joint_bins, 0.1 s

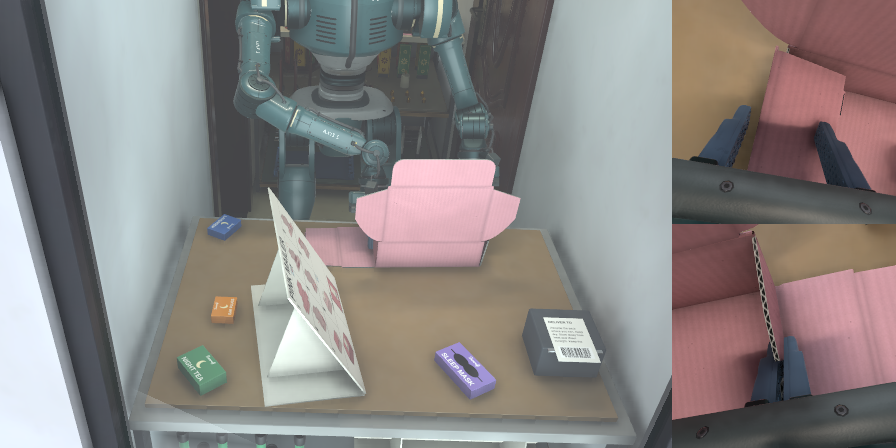R joints 69 6 -104 77 42 -67 88, 523 24 830, 49 -1 -87, -1 -100 1, 3. L joints 17 21 -13 105 18 -87 17, 522 248 895, 50 -2 -86, -2 -100 1, 62. Torso joints 455. Base. Camera 1785 -224 1769, -82 10 -57, 10 99 4

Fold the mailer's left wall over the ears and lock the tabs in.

128 128 128 128 128 128 128 0 127 128 127 128 126 131 128 131 128 128 128 128
